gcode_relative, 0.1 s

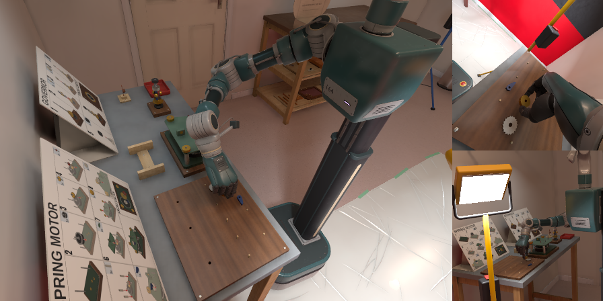R 454 50 45, 0 0 -100, -25 97 0, 12, tips 15 27 124, 16 65 126, 7 45 63, -10 43 55, -22 42 51. Base. Camera 658 470 671, -30 -65 -70, -93 36 7

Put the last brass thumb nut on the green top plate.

G91 G1 X-1.0 Y-11.9 Z16.8 A0.1 B-0.1 C1.4 S0.0
